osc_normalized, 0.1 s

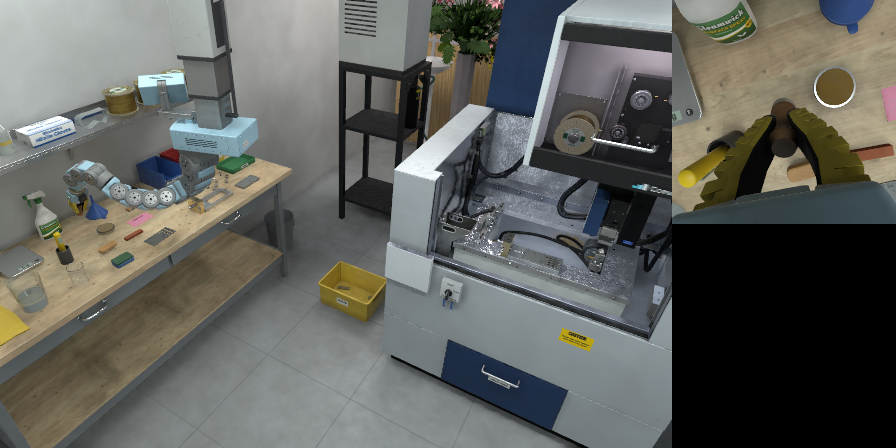R 765 104 193, 33 -10 -94, -30 -95 0, 9. Base. Camera -982 1650 1429, 23 -80 -56, -96 -27 0

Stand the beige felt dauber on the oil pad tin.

[0.000, 0.000, 0.000, 0.000, 0.000, 0.000, 0.92, 0.000, 0.000, 0.000]
